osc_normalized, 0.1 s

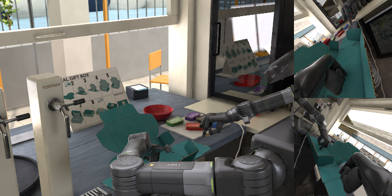R 497 -217 86, 34 41 -85, 58 62 53, 0, tips 21 44 80, 18 47 124, 6 43 74, -10 40 66, -23 39 60. L 540 50 15, 10 -17 -98, -46 87 -19, 0, tips 21 -44 80, 17 -48 125, 6 -43 75, -10 -40 66, -22 -39 60. Base. Camera -378 930 729, 70 -64 -31, -68 -73 -2

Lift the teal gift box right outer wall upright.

[-0.006, -0.005, 0.001, -0.005, -0.002, 0.005, 1.00, 0.000, 0.000, 0.000, 0.000, 0.000, 0.000, 0.000, 0.000, 0.000, 0.000, 0.000, 0.000, 0.000, 0.000, 0.000, -0.002, -0.002, 0.001, 0.000, 0.000, 0.000, 1.00, 0.000, 0.000, 0.000, 0.000, 0.000, 0.000, 0.000, 0.000, 0.000, 0.000, 0.000, 0.000, 0.000, 0.000, 0.000, 0.000, 0.000, 0.000]
